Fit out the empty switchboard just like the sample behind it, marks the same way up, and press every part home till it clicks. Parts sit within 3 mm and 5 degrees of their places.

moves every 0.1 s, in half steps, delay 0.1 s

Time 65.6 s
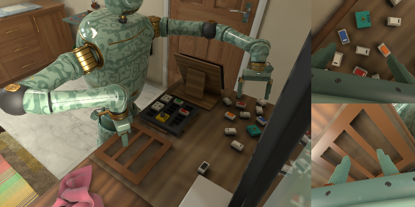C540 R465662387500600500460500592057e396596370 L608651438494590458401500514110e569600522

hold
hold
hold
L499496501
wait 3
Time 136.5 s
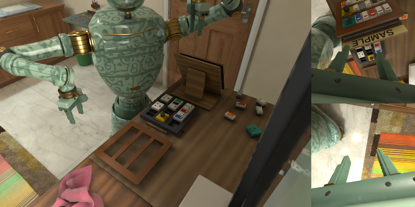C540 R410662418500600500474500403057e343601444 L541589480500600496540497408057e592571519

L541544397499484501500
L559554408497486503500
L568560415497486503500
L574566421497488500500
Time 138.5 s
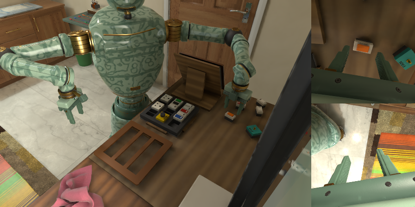C540 R410662418500600500474500403057e342601444 L589668437499600500569501428057e597606510

hold
hold
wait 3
L499498499
hold
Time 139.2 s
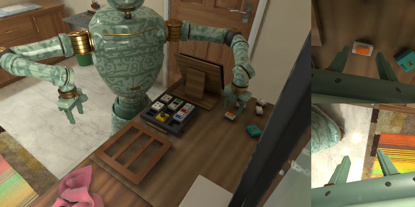C540 R410662418500600500474500403057e343601444 L589670437499600500569500428057e597607510

hold
hold
L497512500
L496526501
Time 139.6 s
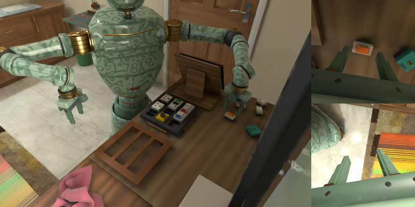C540 R410662418500600500474500403057e343601444 L589670437499600500569500428057e597607510

L496532501
L499526501
L500518500
L500510500
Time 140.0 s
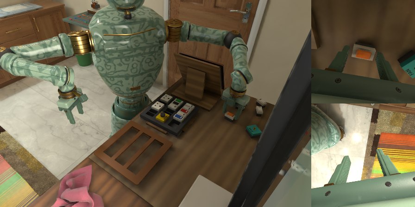C540 R410662418500600500474500403057e343601444 L588676437499600500569500428057e597609509

hold
hold
L501500501
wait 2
L499498501
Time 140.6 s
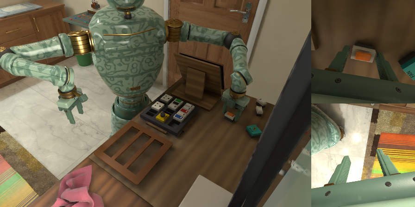C540 R410662418500600500474500403057e343601444 L588677437499600500569500428057e597610509

L499498501500500500460
L500498500500500500460
L500500500500500500460
L499500501499502499490
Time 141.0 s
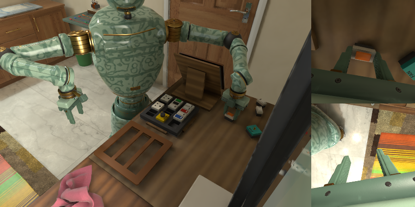C540 R410662418500600500474500403057e343601444 L588677437499600500569500428045e597610509

L499490501500500500490
L500472500500498500490
L490448498500510500500
L473428500500534500500
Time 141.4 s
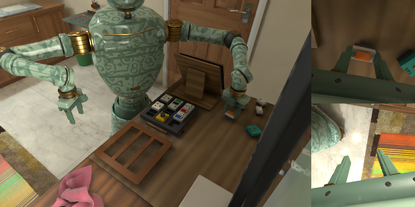C540 R410662418500600500474500403057e343601444 L588674437500600499569500428045e597609509

L443424503501560501500
L411434504503584500500
L388452503501600499500
L375472501500606500500
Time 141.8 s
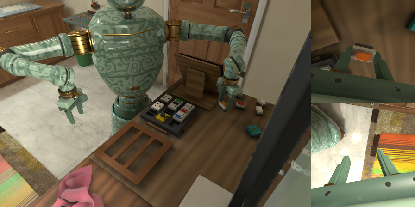C540 R410662418500600500474500403057e343601444 L574659437500600500527500404045e597603508

L371488502501604501500
L370496503501604501500
L368498505501606501500
L370498503501606501500
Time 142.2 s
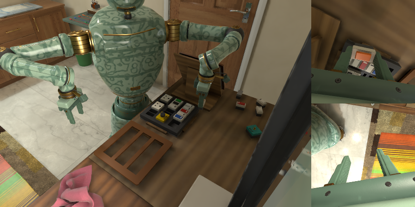C540 R410662418500600500474500403057e343601444 L547657438500600500453500412045e593599498

L370500503501606501500
L368500502500606503500
L368502502499604501500
L370506503499604501500
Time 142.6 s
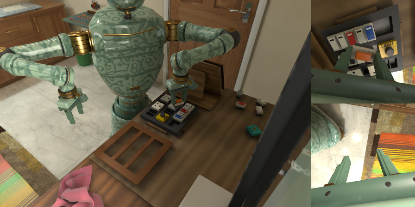C540 R410662418500600500474500403057e343601444 L520657439500600500405500470045e583596481

L378512504501600501500
L390520501501594501500
L412530502500580503500
L440538503499560501500
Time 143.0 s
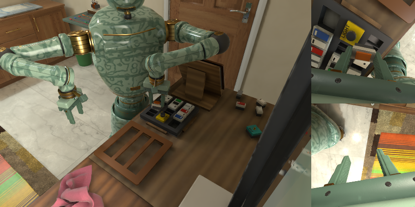C540 R410662418500600500474500403057e343601444 L495660439500600501408500539045e566594464

L469536502499538501500
L487528501
L494518500
L499506501500500500500
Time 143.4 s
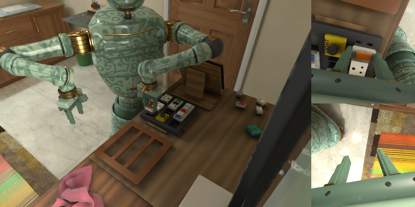C540 R410662418500600500474500403057e343601444 L489667440500600500420500559045e559597460

L500500500
hold
hold
L501502501
L500506500501500499500
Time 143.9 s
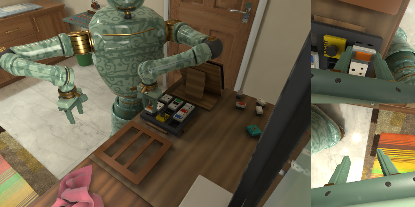C540 R410662418500600500474500403057e343601444 L489667439500600500420500559045e559597459

L500508500
L499508501501498499500
L500508503
L500508500500500500500
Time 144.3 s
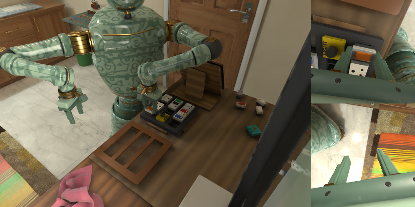C540 R410662418500600500474500403057e343601444 L489669439500600501419500559045e558598459

L500510500
L500512500
L500512500
L500512500
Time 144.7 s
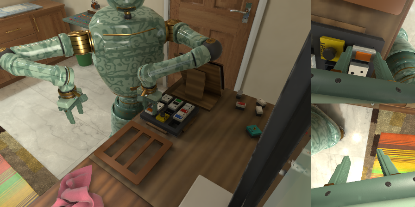C540 R410662418500600500474500403057e343601444 L489671440500600501419500559045e558599459

L500514500
L500514500
L500514500
L500518500
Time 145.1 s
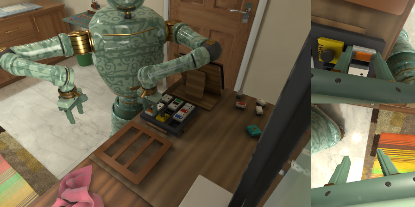C540 R410662418500600500474500403057e343601444 L489673440500600501419500559045e558600459

L500520500
L500518500
L500522500
L500526500
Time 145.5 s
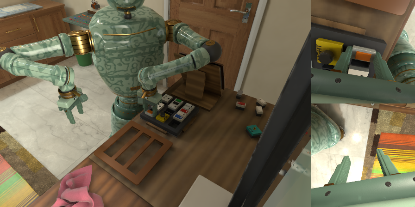C540 R410662418500600500474500403057e343601444 L489674440500600501419500559045e558601459

L499500499
hold
hold
L500500500
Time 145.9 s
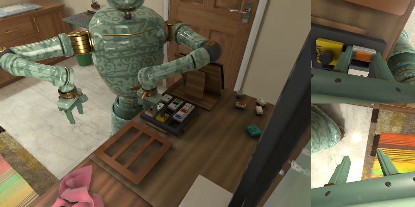C540 R410662418500600500474500403057e343601444 L489674439500600502419499559045e558601459

hold
hold
L500500500500500500512
hold
hold
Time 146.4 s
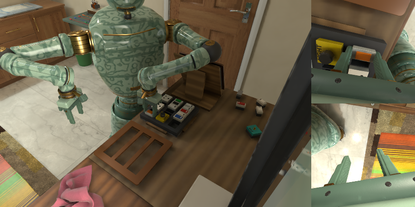C540 R410662418500600500474500403057e342601444 L489674439500600501419499559053e558601459

hold
L500498503
L499484501
L503466500500498500500
L520448501500484500500
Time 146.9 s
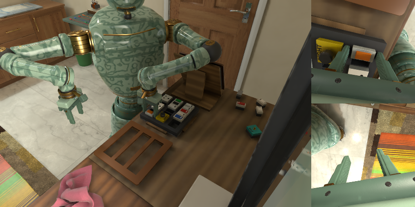C540 R410662418500600500474500403057e342601444 L489673439500600501419499559057e558600459

L542438502501464499500
L572438501503438497500
L595446502503418497500
L606450503503410497500
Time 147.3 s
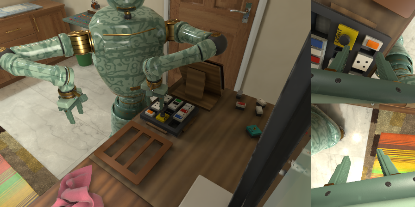C540 R410662418500600500474500403057e343601444 L498661439501600502407500537057e565594464

L606450500502408496500
L603448497502408496500e558486566
L602444496502408496500e554490567
L604438494501406499500
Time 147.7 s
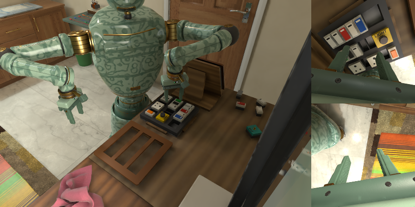C540 R410662418500600500474500403057e342601444 L520650439501600504404502472057e580590478

L602432493499406499500
L597428490499408499500
L594428490500408500500
L594428492499406501500
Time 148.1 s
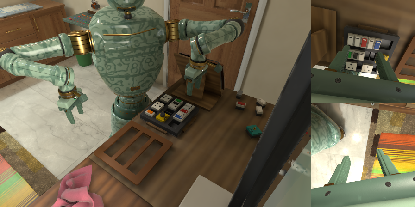C540 R410662418500600500474500403057e342601444 L541637437498600504443502418057e589587492

L592432497499408501500
L593446501500408500500
L595468505501408501500
L601504515503412500500
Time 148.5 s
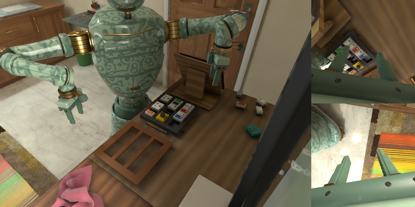C540 R410662418500600500474500403057e342601444 L560623436495600501507501400057e592583501

L602538525503420500500
L594564533504434499500
L585576536503446497500
L578586540502454496500
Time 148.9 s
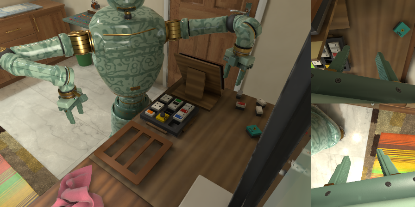C540 R410662418500600500474500403057e343601444 L581629440494600500561504421057e596589511

L572588542502460496500
L568590547502466496500
L560590548500470494500
L552586545500474494500
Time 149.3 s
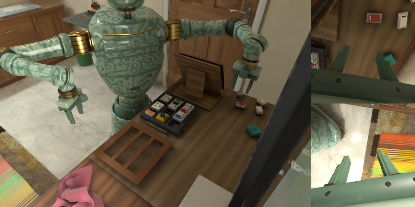C540 R410662418500600500474500403057e342601444 L597647449496600500582503443057e599598522

L544578539502478496500
L531562528500486497500
L519550521500492497500
L508534512500496497500
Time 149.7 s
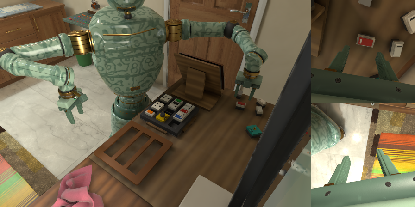C540 R410662418500600500474500403057e342601444 L607664457499600500590501457057e599603530

L504522504
L501510501
hold
hold
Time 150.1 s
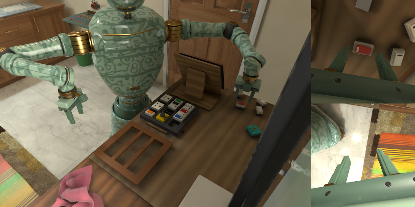C540 R410662418500600500474500403057e343601444 L608670458500600500591500459057e599604530

L500500500
hold
L500506500
L499518499499500501500
L499528499
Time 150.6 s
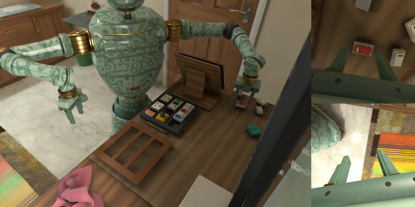C540 R410662418500600500474500403057e343601444 L608671458500600500591500459057e599605530

L500530500
L499524501
L499514501
L500506500
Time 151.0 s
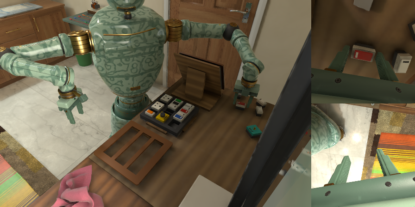C540 R410662418500600500474500403057e343601444 L608677458499600499591500459057e599606529

hold
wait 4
L500498503
hold
hold
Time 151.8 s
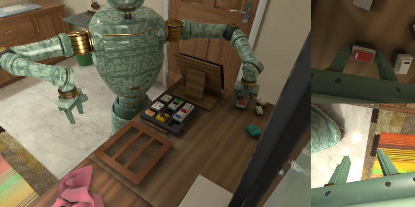C540 R410662418500600500474500403057e343601444 L608677458499600499591500459057e599606529

hold
L500500500500500500460
L500500500500500500460
L499500501500500500460
L499498501500500500490
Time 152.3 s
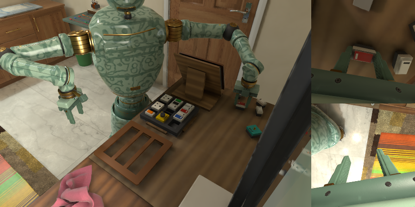C540 R410662418500600500474500403057e343601444 L608677458499600499591500459045e599606529

L499490501500500500490
L497476500500500500490
L486462488503504497500
L466454469509508495500
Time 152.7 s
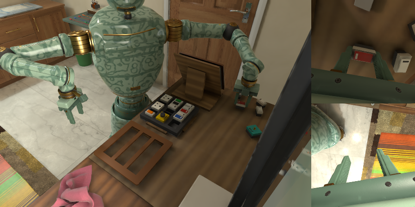C540 R410662418500600500474500403057e343601444 L608675458499600499591500459045e599606530

L440450449513514493500e497480432
L418450437514522492500e492474412
L403452440514530492500
L394458451513538493500
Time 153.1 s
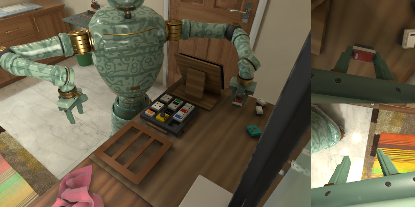C540 R410662418500600500474500403057e343601444 L596665449504600507586500450045e599602518

L388464467509548498500
L383470485507562502500
L385476503507574507500
L395484516507584510500
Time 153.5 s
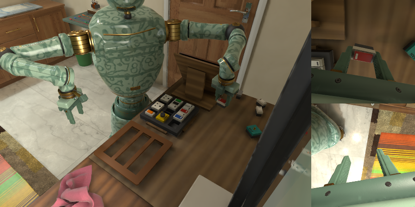C540 R410662418500600500474500403057e343601444 L573658441511599511563502423045e595597503

L408488525505588514500
L421492529506592516500
L429494533504592516500
L435496533502592514500
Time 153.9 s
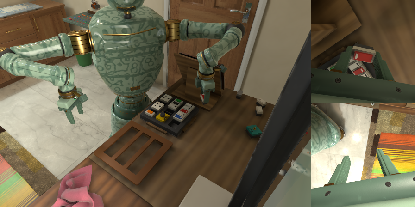C540 R410662418500600500474500403057e343601444 L553655446510599509505508400045e593594498

L438496533502592514500
L438498533502592511500
L437500529501592510500
L434504523502592509500
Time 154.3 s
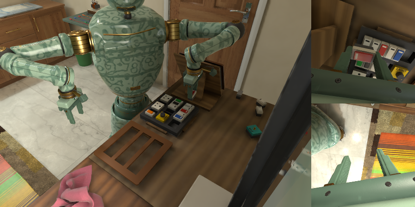C540 R410662418500600500474500403057e343601444 L540654452506600505441508420045e592593497

L430508518502592509500
L427512513504592507500
L426514511504592507500
L426514511501590507500
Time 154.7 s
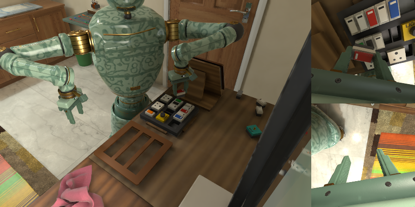C540 R410662418500600500474500403057e343601444 L525656456504600504403504475045e587591488

L430512513498586507500
L439512513497578506500
L449516512497566506500
L463524510497548506500
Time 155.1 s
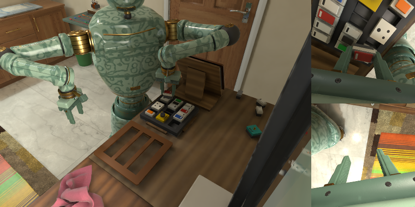C540 R410662418500600500474500403057e343601444 L510659459502600502407501538045e579590477

L477526508497530503500
L491522505
L499516501
L500506500500500500500
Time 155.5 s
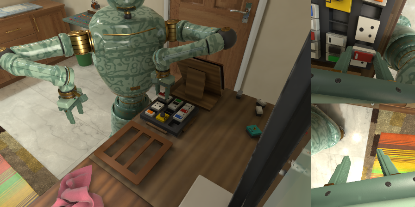C540 R410662418500600500474500403057e343601444 L505664461500600500419500559045e575592473

L500500500
hold
hold
L500500500
L499504499
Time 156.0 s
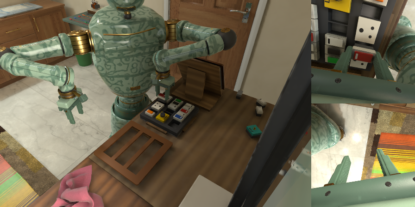C540 R410662418500600500474500403057e343601444 L505665460500600500420500559045e575593472

L499506499
L500508500
L500510500
L500510500
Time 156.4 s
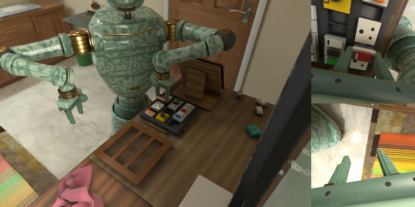C540 R410662418500600500474500403057e343601444 L505666460500600500419500559045e575594472

L500510500
L500510503
L500512503
L501512501
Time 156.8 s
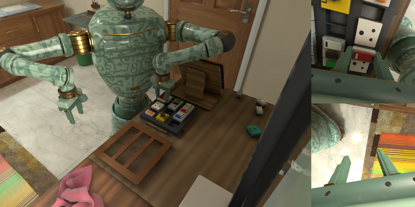C540 R410662418500600500474500403057e343601444 L505669460500600500419500559045e575595472

L500510500
L500510500
L499510501
L501512501
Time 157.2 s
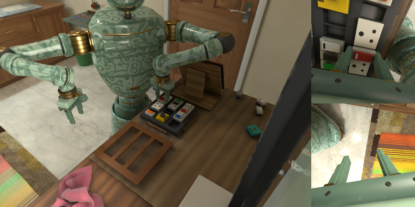C540 R410662418500600500474500403057e343601444 L505671460500600500419500559045e575597471

L501514501
L501514501
L499514501
L499516501
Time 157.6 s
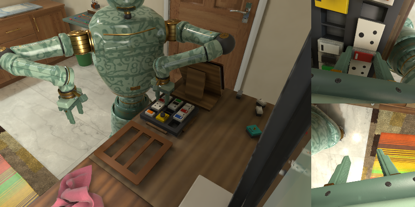C540 R410662418500600500474500403057e343601444 L505673460500600500419500559045e575598471

L501520501501500501500
L501518501
L501522501
L501524501
